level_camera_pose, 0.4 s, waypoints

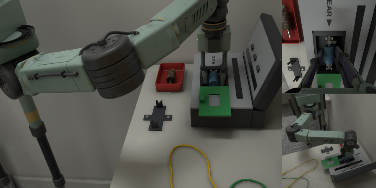R 151 476 794, 0 100 0, 98 0 -18, 34. Camera 544, -7 54 84, 99 12 0
R538619449500600500598500482034

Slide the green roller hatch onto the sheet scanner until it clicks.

R538616449500600500598500482034
